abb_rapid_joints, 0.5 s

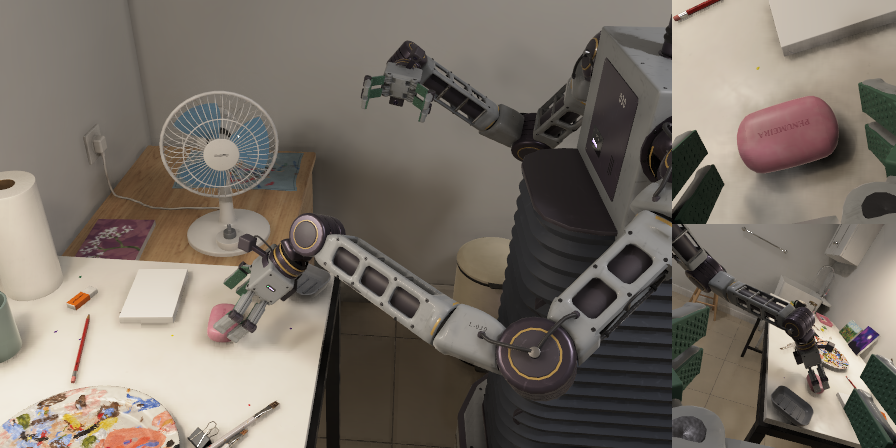R joints 12 34 5 116 116 -77 118, 494 -173 289, 10 99 -7, 98 -9 17, 112. L joints 44 32 -47 87 -161 66 47, 772 222 42, 70 7 -71, 10 -99 0, 112. Torso joints 247. Camera 487 1108 810, 9 -84 -54, -100 -10 0
T_ROB_R: MoveAbsJ [11.8,34.5,4.9,116.0,116.5,-77.2,117.9], vmax, fine, tool0;
T_ROB_R: g_MoveTo 111.9;
T_ROB_L: MoveAbsJ [44.1,32.2,-47.2,86.9,-160.5,66.2,47.1], vmax, fine, tool0;
T_ROB_L: g_MoveTo 112.0;
Set_torso [246.8];

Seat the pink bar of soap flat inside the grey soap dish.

T_ROB_R: MoveAbsJ [11.9,34.5,5.0,116.1,116.5,-77.2,118.0], vmax, fine, tool0;
T_ROB_L: MoveAbsJ [47.5,31.1,-49.7,82.1,-159.6,64.0,47.5], vmax, fine, tool0;
Set_torso [245.9];
